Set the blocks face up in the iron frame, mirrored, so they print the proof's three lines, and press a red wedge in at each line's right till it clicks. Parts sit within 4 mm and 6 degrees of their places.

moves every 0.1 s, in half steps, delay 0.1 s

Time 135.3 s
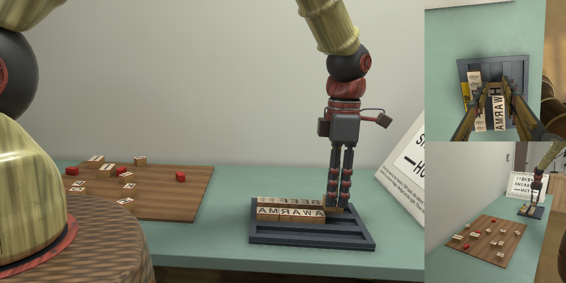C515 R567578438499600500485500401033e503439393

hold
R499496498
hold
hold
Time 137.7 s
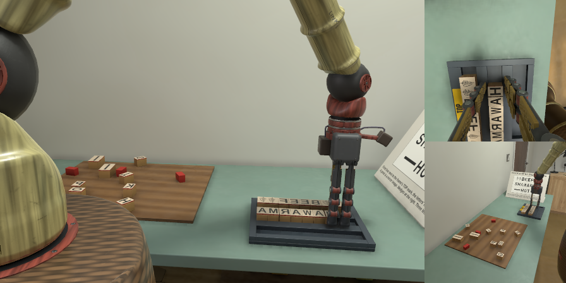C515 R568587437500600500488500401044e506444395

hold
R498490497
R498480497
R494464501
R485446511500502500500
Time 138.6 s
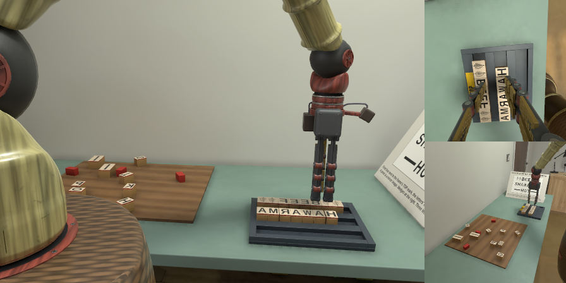C515 R558575445500600500482500402044e499437395

R398496583501518502500
R396496584501518502500
R398496583501520502500
R396496584501520502500
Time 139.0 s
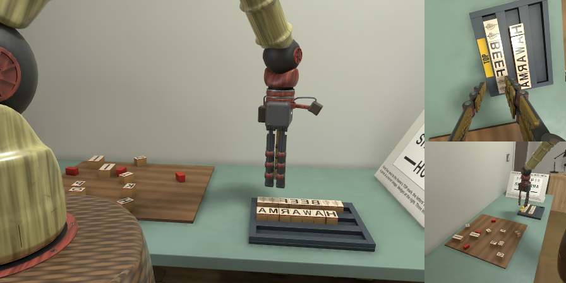C515 R537575464500600500468500405044e488435404

R396496584501520502500
R396496584501520502500
R396498584503518501500
R397498585503518501500
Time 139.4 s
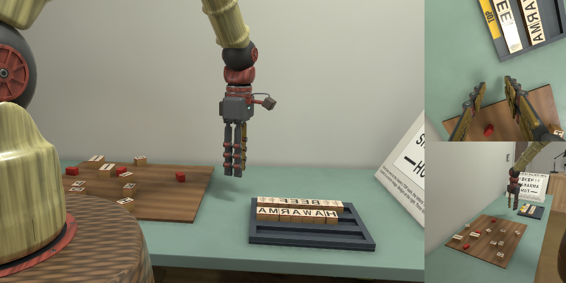C515 R514575482500600499455499411044e477436413

R396496584501520502500
R396496584501520502500
R397498585501520502500
R399498584501520502500
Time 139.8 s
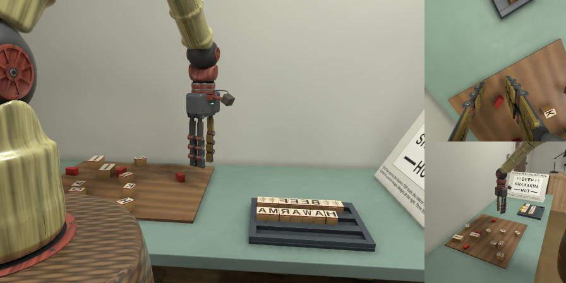C515 R495575498500600500444500417044e466439423

R397498585503518501500
R396496584503518501500
R396498584503520501500
R399502584501520502500
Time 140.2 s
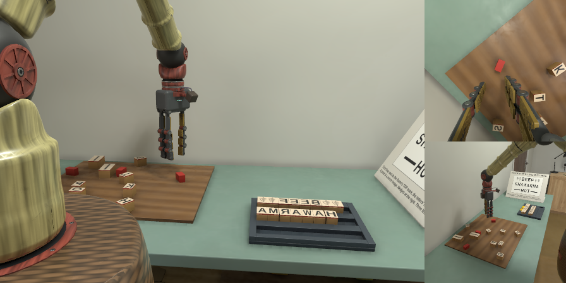C515 R470575519500600500431500427044e455446433

R403506579500518500500
R410508573502516499500
R426508559503514501500
R445508541503510501500
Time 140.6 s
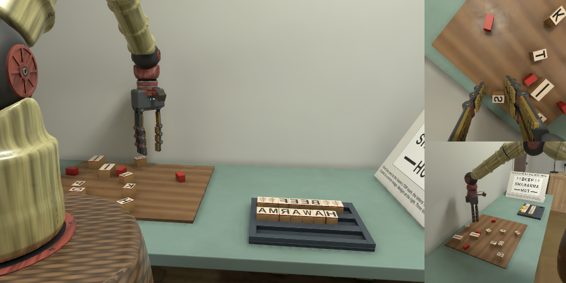C515 R452577535501600499423500436044e444457443

R468504525503506501500
R484502512
R496498505
R500498500501502502500
